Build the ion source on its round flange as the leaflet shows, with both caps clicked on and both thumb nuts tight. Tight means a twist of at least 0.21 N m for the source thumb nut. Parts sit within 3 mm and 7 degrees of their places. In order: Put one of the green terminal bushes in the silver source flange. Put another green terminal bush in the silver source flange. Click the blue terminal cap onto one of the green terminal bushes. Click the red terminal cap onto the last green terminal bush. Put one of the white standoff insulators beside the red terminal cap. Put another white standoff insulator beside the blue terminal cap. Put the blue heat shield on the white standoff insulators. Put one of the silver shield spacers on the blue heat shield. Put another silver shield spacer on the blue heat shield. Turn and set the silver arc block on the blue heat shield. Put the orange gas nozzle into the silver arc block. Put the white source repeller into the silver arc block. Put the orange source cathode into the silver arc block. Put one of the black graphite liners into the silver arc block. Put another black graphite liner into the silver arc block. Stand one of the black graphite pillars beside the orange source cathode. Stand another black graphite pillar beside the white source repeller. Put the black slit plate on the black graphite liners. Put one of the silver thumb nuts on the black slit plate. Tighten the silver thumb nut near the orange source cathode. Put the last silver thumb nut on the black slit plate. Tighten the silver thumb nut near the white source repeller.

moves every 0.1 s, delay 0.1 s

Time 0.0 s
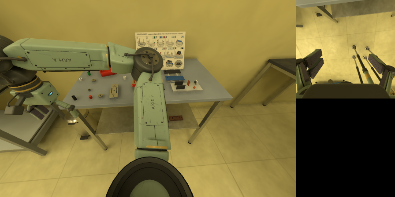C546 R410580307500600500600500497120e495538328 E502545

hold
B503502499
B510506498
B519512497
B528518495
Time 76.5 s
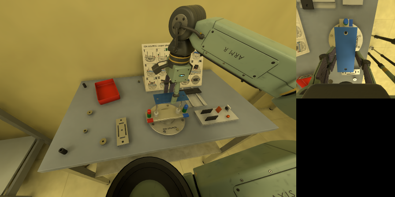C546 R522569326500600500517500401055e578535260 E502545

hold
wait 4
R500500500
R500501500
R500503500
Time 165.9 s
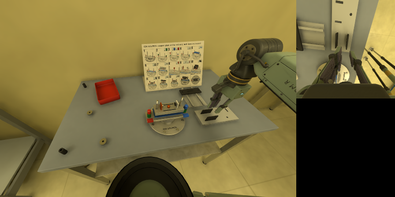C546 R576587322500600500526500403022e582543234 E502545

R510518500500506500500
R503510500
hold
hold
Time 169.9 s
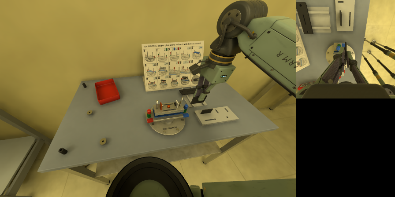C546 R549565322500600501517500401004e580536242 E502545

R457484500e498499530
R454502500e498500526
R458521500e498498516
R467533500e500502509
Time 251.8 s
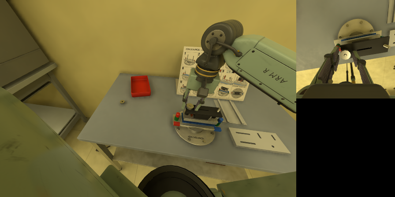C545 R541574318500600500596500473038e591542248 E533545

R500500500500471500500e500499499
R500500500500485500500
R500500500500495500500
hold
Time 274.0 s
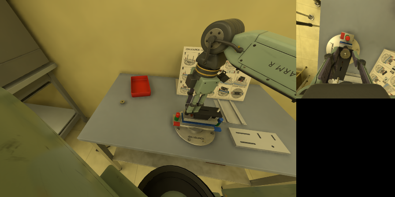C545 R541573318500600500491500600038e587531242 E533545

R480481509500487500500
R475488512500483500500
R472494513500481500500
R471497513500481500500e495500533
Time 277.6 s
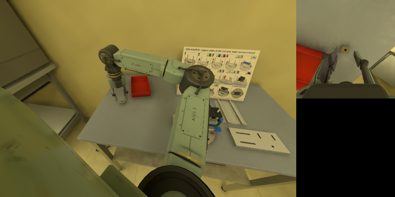C545 R457601357500600500411500454048e539550323 E533545

R500501500
hold
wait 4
R500505500
R500510499
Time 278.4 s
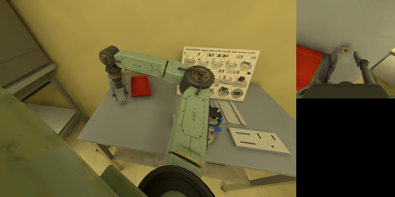C545 R457602357500600500411500454048e540551323 E533545

R500515499
R500516500
R500513500
R500509500
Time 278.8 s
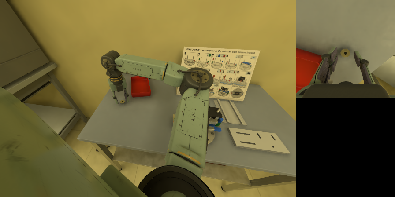C545 R457607357500600500411500454048e540553323 E533545

hold
R500501500
R500500500500500500475
hold
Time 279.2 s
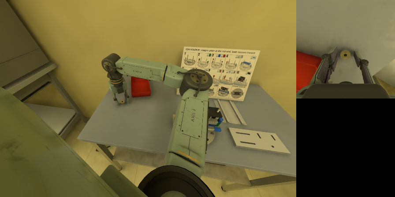C545 R457610357500600500411500454048e540554323 E533545

hold
hold
hold
hold
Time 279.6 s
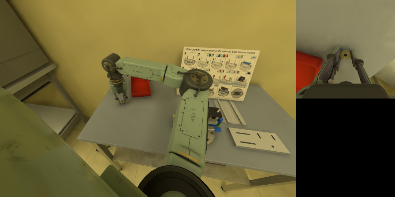C545 R457610357500600500411500454028e540554323 E533545

hold
hold
R502491499
R505482498500498500500
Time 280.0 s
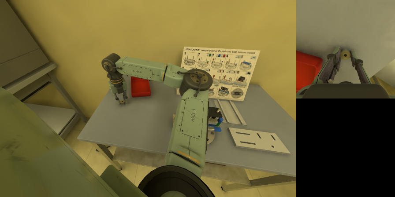C545 R457610357500600500411500454027e540554323 E533545

R517475493500491500500
R530473489500486500500e526495486
R537474486500483501500
R538479485499482500500
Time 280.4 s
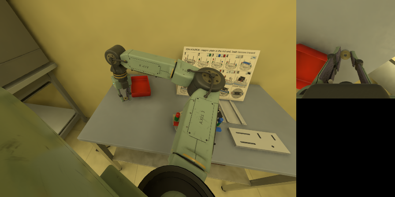C545 R466598353500600501419500441027e547551320 E533545

R537482486499482499500
R538482486500482499500e530491475
R539482485500481500500e530487471
R539481485499481500500e529492471
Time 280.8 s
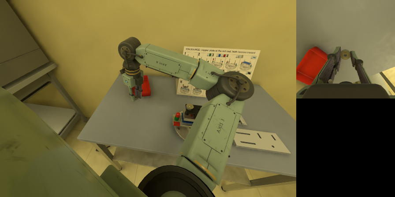C545 R483590347500600501438501422027e561549310 E533545

R538482485499482499500e526490470
R538483485499482499500e525488467
R537482485500482500500e523496470
R538482486500482500500e521496468
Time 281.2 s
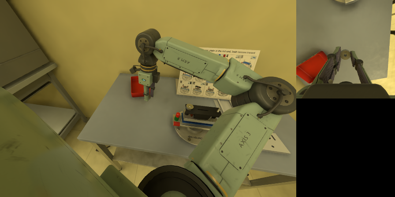C545 R499583340500600500462500408027e573544296 E533545

R539482486499482499500e519492466
R538482485499482499500e516489464
R537482486500482500500e515491464
R538482486500482500500e513492464
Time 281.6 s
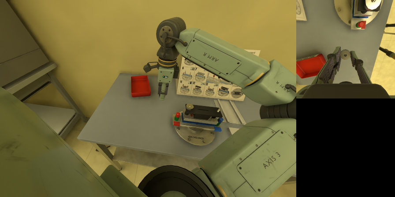C545 R516574334500600500489500401027e582542281 E533545

R538483486500482499500e511493465
R538484485500482499500e509495466
R538487485499482500500e509498466
R538492485499482500500e508499465
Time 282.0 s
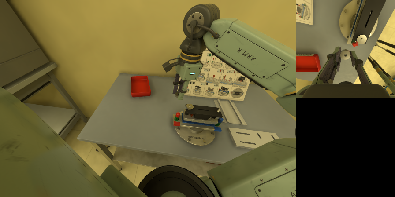C545 R533567327500600501516501401027e587539265 E533545

R537495486500482499500e505496465
R538496486500481499500e503495464
R538497485500482499500e503500467
R538497485500482500500e501500468
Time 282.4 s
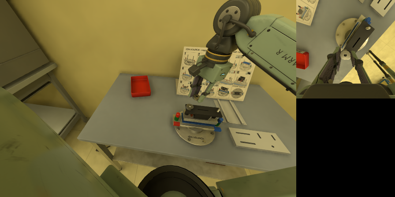C545 R549565321500600500542500409027e590539250 E533545

R538498486500482500500e498495468
R536501486500483499500e499499473
R531506488500485499500e500503478
R525511491500488499500e499503481
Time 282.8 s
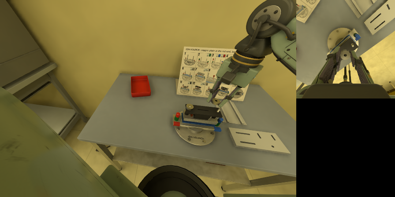C545 R565565315500600500564500423027e590539236 E533545

R514511495500493499500e499501488
R504507498
R500504500
hold
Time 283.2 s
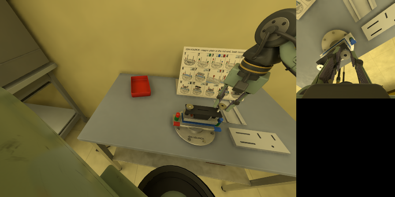C545 R570569313500600500571500429027e590540231 E533545

hold
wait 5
R500501500
R500503500
R500505500
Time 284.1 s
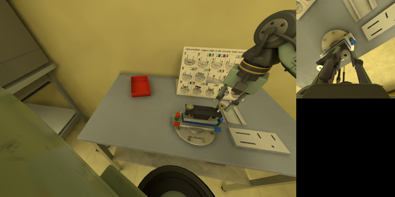C545 R570570313500600500571500429027e590540231 E533545

R500508500
R500510500
R500509500
R500505500
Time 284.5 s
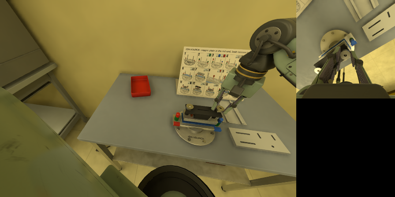C545 R570573313500600500571500429027e591542230 E533545

hold
R500501500
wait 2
R500501500500511501500
R500501500500524501500
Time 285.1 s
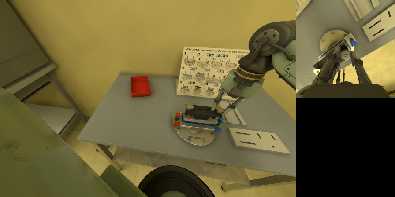C545 R570574313500600500569500428027e591543230 E533545

R500501500500537500500
R499501499500547500500e486474489
R499501500500552500500e489480492
R499501500499553500500e496492498
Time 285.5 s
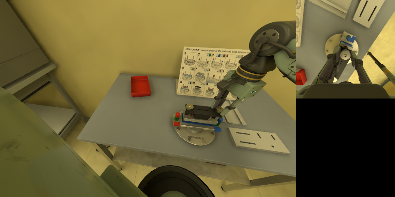C545 R570574313500600500516500401027e587535227 E533545

R499501500499553500500e499498500
R499501500500553500500e500500500
R499501500500553500500e500500500
R499501500500554501500e500500500
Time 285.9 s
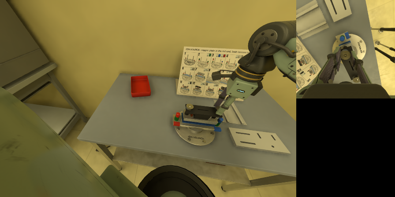C545 R570574313500600500440500420027e586533226 E533545

R499501500500552501500e500501500
R499501500500553501500e500500501
R500501501499552500500e501501502
R500501501499554500500e503504503
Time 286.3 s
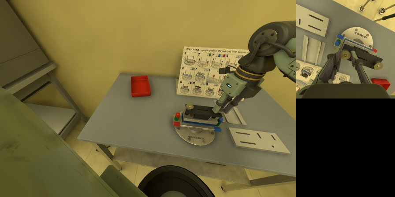C545 R570574313500600500401500487027e586533226 E533545

R500501501500553501500e500500500
R500501501500553500500e499498499
R500501501500553500500e502503501
R500501501500554500500e500500500
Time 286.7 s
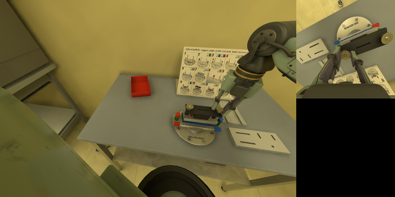C545 R570574313500600500422500562027e586532226 E533545

R500501500500553500500e499499499
R500501500500553500500e502504500
R501501500500553500500e503505501
R501501500500554500500e500500499
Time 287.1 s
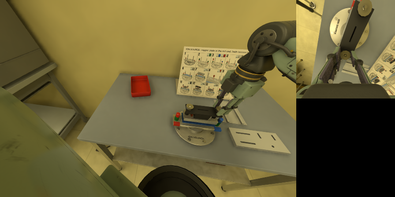C545 R570574313500600500490500600027e586533227 E533545

R501501500500554500500e500500499
R501501500500550500500e496494497
R500501500500541500500e495492497
R500501500500530500500e501501500
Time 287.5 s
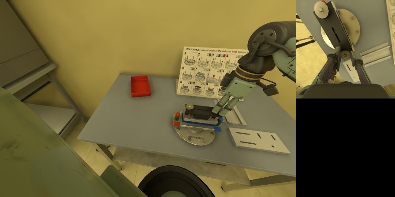C545 R570574313500600500562500578027e585532226 E533545

R500501500500517501500
hold
hold
R500500500500500500510
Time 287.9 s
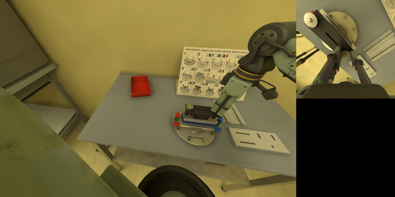C545 R570574313500600500578500563027e585532226 E533545

R500500500500498500500
R500500500500489500500
R500499500500477500500e508514505
R500500500500464500500
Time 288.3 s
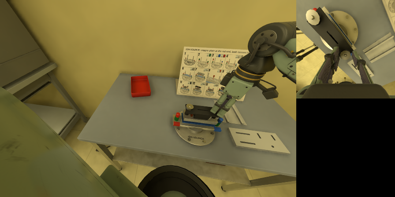C545 R570574313500600500570500571037e586533226 E533545

R500500500500453500500
R500500500500449499500e508516507
R500500500500448499500e504509505
R499500500500449500500e500501501
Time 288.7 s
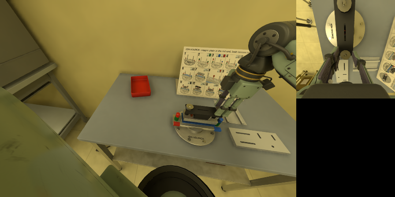C545 R570574313500600500507500600037e590541230 E533545

R499500500500450500500e500500501
R500500500500448500500e500500500
R500500500500448500500e498495498
R500500500500449500500e500499499
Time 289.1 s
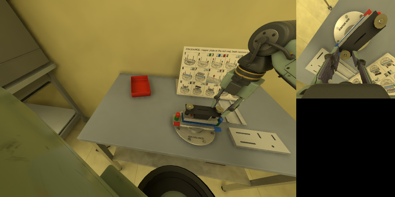C545 R570574313500600500436500577037e590541230 E533545

R499500499501448500500e501502500
R500501500500448500500e500500499
R500500500500448500500e500501500
R500499500500448500500e500500499
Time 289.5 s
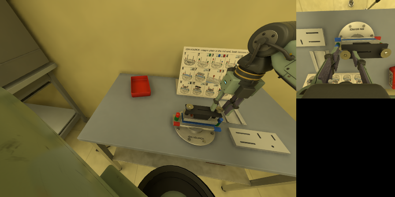C545 R570574313500600500400500509037e590541230 E533545

R500500499500448500500e501502500
R500500499500448500500e501501499
R500500500501449500500e500500499
R500500500501449500500e499499499
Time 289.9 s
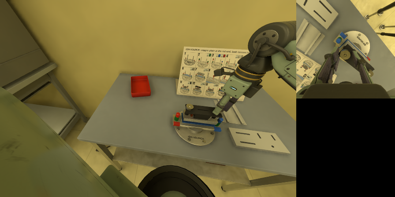C545 R570574313500600500423500436037e591542230 E533545

R500500500500448500500e499498499
R501500500500449500500e499498499
R501500500500449500500e501502501
R501500500500449499500e500500500
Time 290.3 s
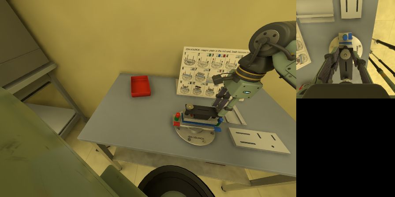C545 R570574313500600500490500401037e590541229 E533545

R500500500500448499500e500500500
R500500500500449500500e500500500
R500500500500449500500e500500500
R500500500500449500500e501502501
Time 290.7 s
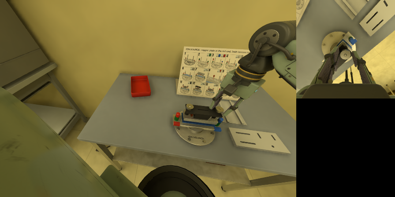C545 R570574313500600500563500422037e590542230 E533545

R500500500500450500500e500500500
R500500501500459500500e501502500
R500500500500470500500
R500500500500484500500
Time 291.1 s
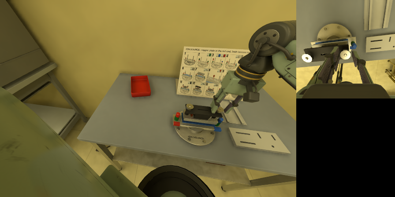C545 R570574313500600500597500478037e591542230 E533545

hold
hold
R500500500500500500486
hold
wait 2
